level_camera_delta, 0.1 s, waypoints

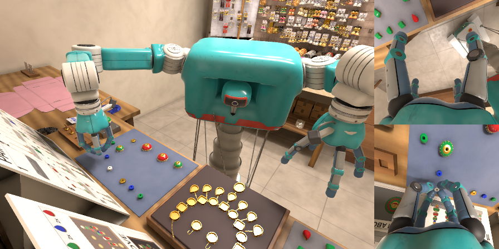R -241 386 473, 0 100 -1, 40 -1 -91, 8, tips 0 -11 122, 11 0 123, 0 11 122, -10 0 123. L 301 311 342, 0 100 1, -97 0 25, 126, tips 0 73 123, 73 0 123, 0 -73 123, -73 0 123. Base. Camera 431, 2 53 85, 100 -3 0

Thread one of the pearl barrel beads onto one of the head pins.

R496472519501498500492t500504498i492500496m500493497r509500495 L499500501499500500500 B500500500
